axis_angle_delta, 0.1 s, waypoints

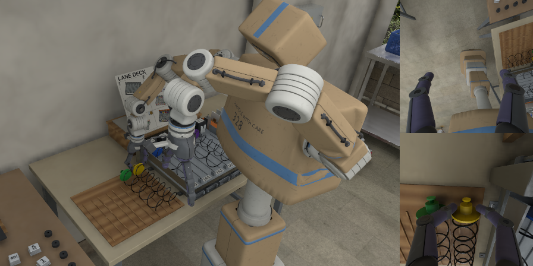R 271 -512 38, 0 0 -100, -97 -26 0, 36, tips 0 -26 146, 0 26 146. L 394 111 495, 0 0 -100, 0 -100 0, 126, tips 0 75 146, 0 -74 147. Base. Camera 726 729 1105, -44 -71 -55, -88 47 9

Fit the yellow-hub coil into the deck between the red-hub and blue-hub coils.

right position: 0.0 0.0 0.0; gripper: 3.4; thumb: 0.0 0.3 0.0; index: 0.0 -0.2 0.0
left position: 0.0 0.0 0.0; rotation: -0.75 -0.66 -0.04 0.1
base: 0.0 0.0 -0.1
